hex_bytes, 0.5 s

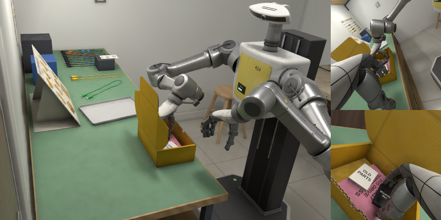R 33 674 1114, -2 100 -1, -81 -2 -59, 63, tips 12 11 134, 26 90 135, 7 90 136, -11 89 131. L 227 555 919, -5 100 7, 62 9 -78, 69, tips 12 -9 134, 25 -94 136, 7 -94 135, -11 -94 131. Base. Camera 1510, 3 44 90, 100 -7 0

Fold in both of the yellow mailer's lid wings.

8017F365480080080057280680C8017F37FC8007F780A800800800800800800800800800800560800800800800800800800800800800800800800800800
